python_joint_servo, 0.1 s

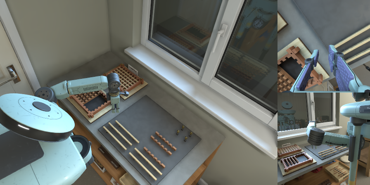R joints -95 106 80 116 72 92 3, 574 240 98, 0 0 -100, -43 -90 0, 27. Torso joints 619. Base. Camera 141 -542 1250, 41 52 -75, 81 -58 4
arm.servo_j([-1.664, 1.846, 1.393, 2.030, 1.250, 1.602, 0.049])
arm.gripper.move(0.027)
torso.move(0.619)
base.move(0.000, 0.000, 0.000)

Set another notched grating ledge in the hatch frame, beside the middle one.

arm.servo_j([-1.562, 1.847, 1.381, 2.068, 1.235, 1.593, 0.073])
